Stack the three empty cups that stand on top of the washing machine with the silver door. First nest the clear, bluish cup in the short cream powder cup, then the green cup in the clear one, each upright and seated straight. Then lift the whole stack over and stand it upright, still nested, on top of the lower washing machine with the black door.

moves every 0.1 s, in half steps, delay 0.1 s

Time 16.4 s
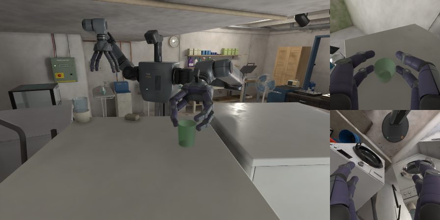C518 R405531549500600500593500462151t522413676i522587676m478587676r478413676e382481652 L521553383465550421409500540053t522536676i522464676m478462676r478538676e607545517

L450466523502504503500m500504500
L431452531502506503500r500496499
L420444536501508502500
L416444537501508502500
L416444537501506504500m500504499r500496499
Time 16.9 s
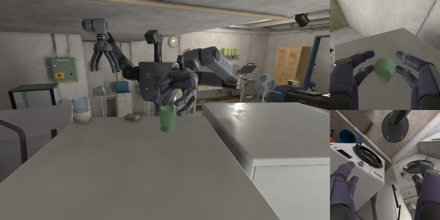C518 R405531549500600500593500462151t522413676i522587676m478587676r478413676e382481652 L502540392459550424411497546053t522536676i522464676m478462676r478538676e601543511

L419446538501506504500m500505499e470480475
L417448539502508503500r500495499e467478474
L414454538502508503500e459482470
L410464539502508503500e458484471
L407472541502508503500m500505499
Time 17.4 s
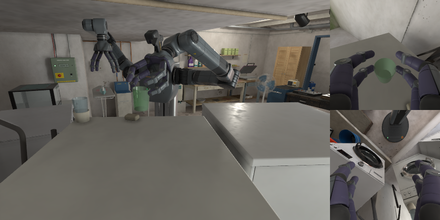C518 R405531549500600500593500462151t522413676i522587676m478587676r478413676e382481652 L481528402453550427414494551053t522536676i522464676m478463676r478538676e593539505

L405482542503508505500r500494499
L403494544503510505500
L405498542502510503500
L405500542501508504500
L405502542501508504500m500506499r500493499
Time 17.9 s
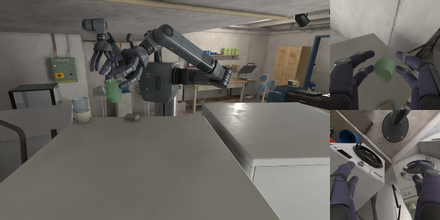C518 R405531549500600500593500462151t522413676i522587676m478587676r478413676e382481652 L454525414446550433419489557053t522536676i522464676m478463676r478538676e580536498

L403502544502508503500e450488481
L403500544502510503500
L403500544502510503500r500493499
L408504540503508505500
L416502537503506505500
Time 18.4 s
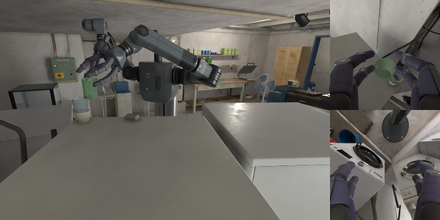C518 R405531549500600500593500462151t522413676i522587676m478587676r478413676e382481652 L427526426439550439424485564053t522536676i522464676m478463676r478538676e564533492

L436502530502506503500
L458500520r500492499
L482500510m500507498
hold
L503498500
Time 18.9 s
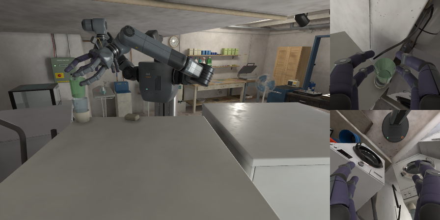C518 R404531549500600500593500462151t522413676i522587676m478587676r478413676e382481652 L414526432436550441426483566053t522536676i522464676m478463676r478537676e553532490

L502498499500502500500
Lm500507499
hold
Lr500491498
hold
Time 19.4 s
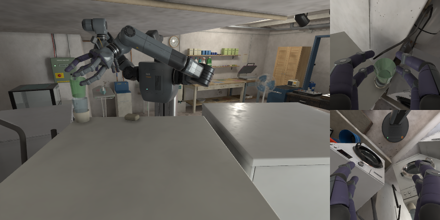C518 R405531549500600500593500462151t522413676i522587676m478587676r478413676e382481652 L414526432436550442427483566053t522536676i522464676m478463676r478537676e554532490

hold
L501504502498500501500
L501508502m500508499
L503510500
L502508499
